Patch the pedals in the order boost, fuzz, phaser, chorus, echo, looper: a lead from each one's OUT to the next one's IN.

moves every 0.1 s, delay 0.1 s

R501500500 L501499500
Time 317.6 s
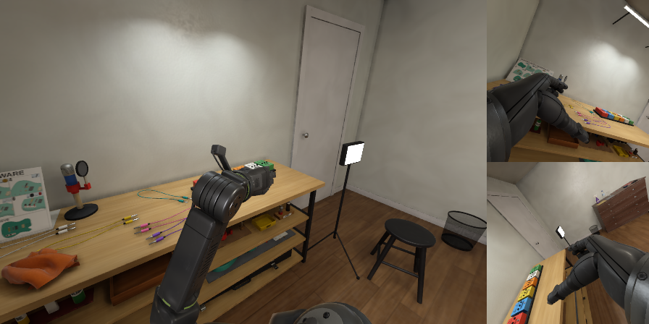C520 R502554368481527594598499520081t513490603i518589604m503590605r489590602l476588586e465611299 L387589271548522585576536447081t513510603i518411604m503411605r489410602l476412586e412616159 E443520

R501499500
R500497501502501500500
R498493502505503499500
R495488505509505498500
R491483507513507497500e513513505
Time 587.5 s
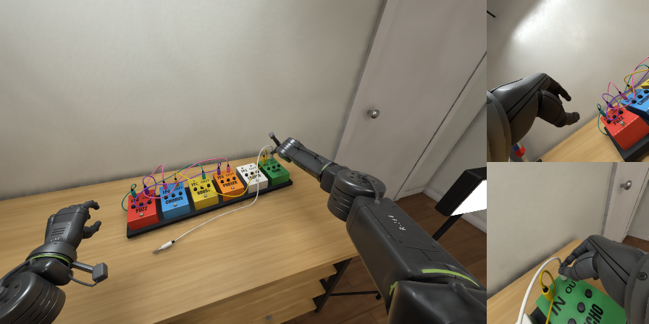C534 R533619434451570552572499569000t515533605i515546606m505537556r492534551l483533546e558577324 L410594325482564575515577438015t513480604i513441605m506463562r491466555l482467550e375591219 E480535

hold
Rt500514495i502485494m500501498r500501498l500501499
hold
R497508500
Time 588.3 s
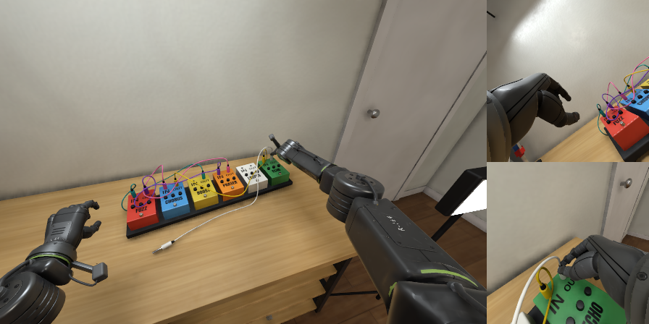C534 R533621433451570552572499569000t516534605i515546606m505538553r491535548l482534544e557578323 L410594325482564575515577438015t513480604i513441605m506463562r491466555l482467550e375591218 E480535

Rt500515494i503483493r500501499l500501499
Rt499510497i502489496r500501500 L501500501e508516497
Rt499509497m500499502r500500501l500500501 Le516532495
Le525545493
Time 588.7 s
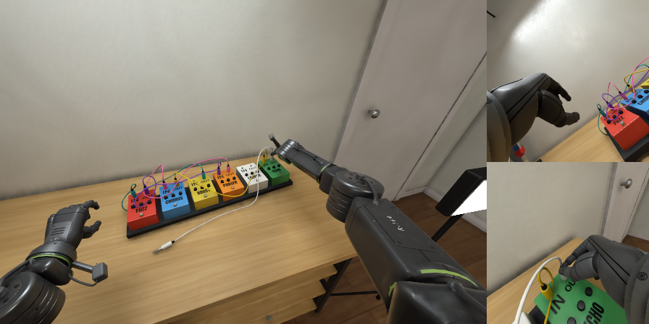C534 R533621433451570552572499569000t514533605i513546606m505538553r491536548l482535543e557578323 L410594325482564575515577438015t513480604i513441605m506463562r491466555l482467550e377595218 E480535

Rt499511496i502488496m500499503r500499502l501499502 Le532551494
Rt499512496i502487496m500500501 Le539553495
Rt499513495i502486495 Le545553498
Rt500514495i503484494m500501499r500500499l500500499 Le551552501
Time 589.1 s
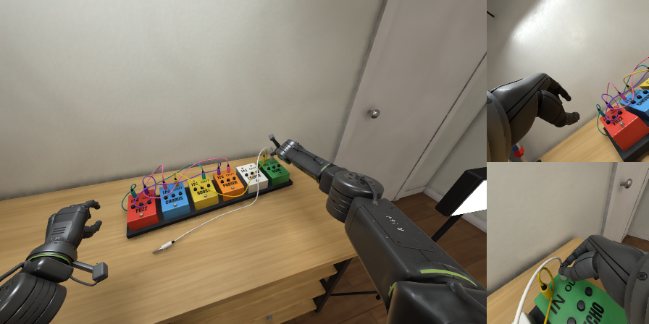C534 R533621433451570552572499569000t514533605i514546606m505537556r491535550l482534545e557578323 L410594325482564575515577437015t513480604i513441605m506463562r491466555l482467550e385607216 E480535

Rt499510497i502489496 Le556549505
Rm500500501r501500500l500500501 Le556543508
Le542528507
Rt498512496i499485495r500500501l500500501
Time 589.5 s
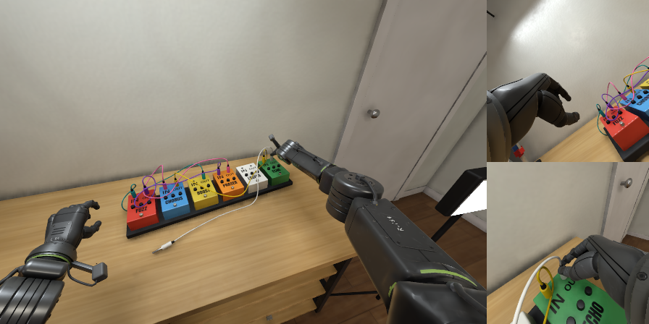C534 R533621433451571552572499569000t515534605i517548607m505538555r492535549l482534544e557578323 L410594325482564574515577437015t513480604i513441605m506463562r491466555l482467550e402623217 E480535

Rt500513495i501484494m500500499r499500500
Rt500514495i501483493l500500499
Rt500515494i501481492m500500498r500501499
Rt500516494i502480492r500501498l500500498
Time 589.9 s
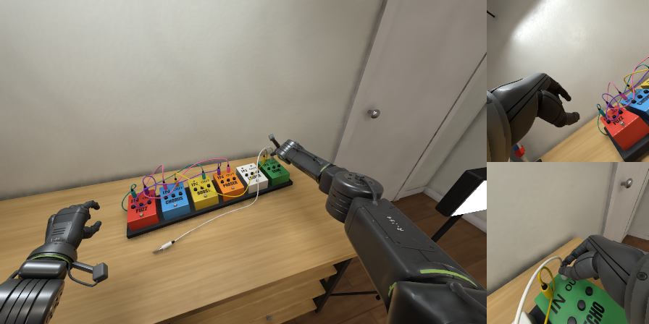C534 R533621433451570552572499569000t514534605i515548607m505537555r491535550l482534545e557578323 L410594325482564575515577438015t513480604i513441605m506463562r491466555l482467550e408627218 E480535

L500500500
R498503500t500517493m500501499
R500495498t499510496i501488495m500500501r500500501l501500501
R503484494t499497499i500501498m500500505r500499504l501500503
